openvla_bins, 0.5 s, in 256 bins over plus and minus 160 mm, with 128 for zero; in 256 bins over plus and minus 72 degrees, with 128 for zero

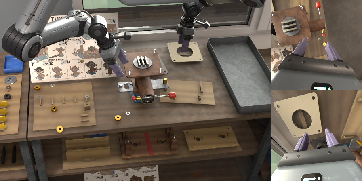R 229 -220 1931, -11 73 68, 11 69 -72, 58. L -53 -92 1580, 42 66 62, -22 73 -64, 65. Base. Camera 2075, 4 -72 -69

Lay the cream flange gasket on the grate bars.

149 149 144 129 132 123 148 52 145 133 134 126 164 176 128 128 128
